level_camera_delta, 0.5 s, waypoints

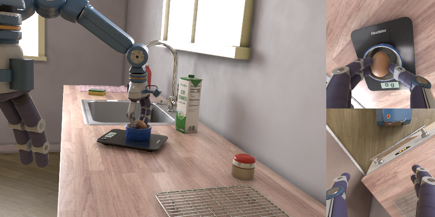R -175 161 339, 0 100 0, 23 0 97, 126, tips 0 -75 146, 12 74 147, -12 74 147. L -63 287 1109, 6 99 12, -47 13 -87, 32, tips 0 25 145, 12 -24 146, -12 -25 146. Camera 366, 2 21 98, 100 -7 0

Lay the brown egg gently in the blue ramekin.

R500500500 L501510500500500500485t500492498i500505499m500507498
